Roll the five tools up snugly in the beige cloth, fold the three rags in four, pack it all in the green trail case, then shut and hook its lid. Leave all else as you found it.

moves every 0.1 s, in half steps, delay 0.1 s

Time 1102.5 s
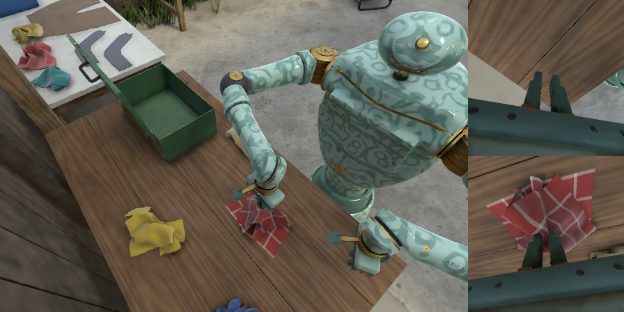C554 R520690337500600499439500580012e498627407 L576685295501600500536500593014e642627266

R493458519
R487470525
R479478537
R472482546
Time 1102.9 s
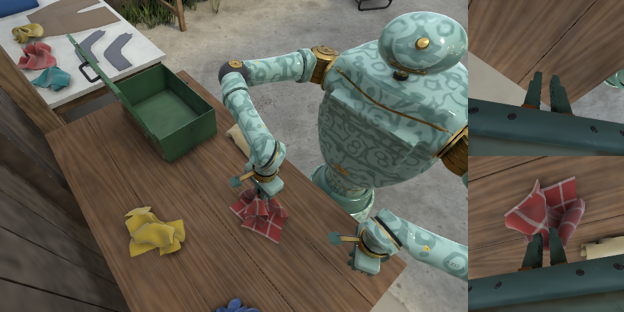C554 R518680341500600499439500580012e497621411 L576685295500600500536500593014e642627266

R466482554
R460484561
R458486564
R457488568
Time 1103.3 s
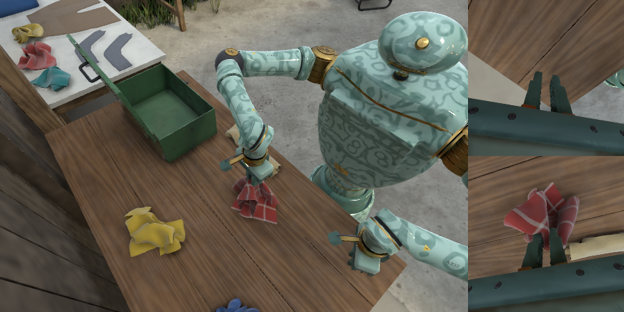C554 R510677352500600499439500580012e494619424 L576685295500600500536500593014e642627266

R457492568
R458494566
R460496561
R462498557
